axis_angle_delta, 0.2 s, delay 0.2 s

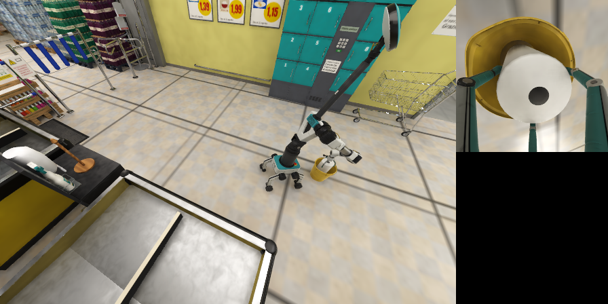R 579 -26 301, 24 11 -96, 91 33 27, 137, tips 0 -77 201, 63 39 201, -63 39 201. Base. Camera -862 -1077 1980, 6 64 -77, 100 -10 0

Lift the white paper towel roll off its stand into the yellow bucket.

position: -0.1 0.0 -7.9; rotation: 0.28 -0.96 -0.03 0.3; gripper: 12.2; thumb: -0.2 2.9 0.2; index: -5.4 -2.3 -0.4; middle: 5.8 -2.8 -0.5
base: 0.0 0.0 0.0
